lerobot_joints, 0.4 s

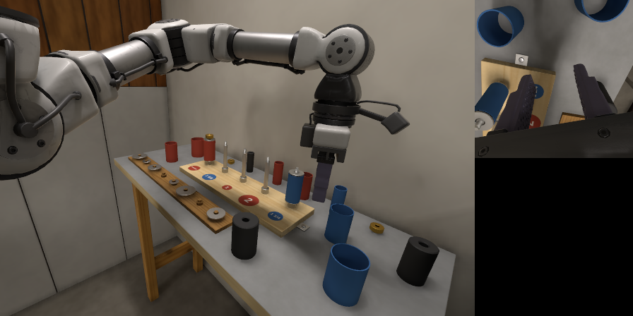R joints -9 109 87 114 71 84 -16, 524 -339 142, 0 0 -100, -100 -3 0, 42. Torso joints 588. Base. Camera 137 -335 327, 86 36 -35, 40 -92 4
{"j1.pos": -9.0, "j2.pos": 109.3, "j3.pos": 87.5, "j4.pos": 113.8, "j5.pos": 71.4, "j6.pos": 84.3, "j7.pos": -16.0, "grip.pos": 38, "t1.pos": 587.8, "forward.pos": 0.0, "left.pos": 0.0, "turn_left.pos": 0.0}

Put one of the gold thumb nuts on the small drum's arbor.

{"j1.pos": 1.3, "j2.pos": 108.4, "j3.pos": 87.9, "j4.pos": 117.2, "j5.pos": 72.8, "j6.pos": 83.1, "j7.pos": -47.3, "grip.pos": 38, "t1.pos": 586.1, "forward.pos": 0.0, "left.pos": 0.0, "turn_left.pos": 0.0}
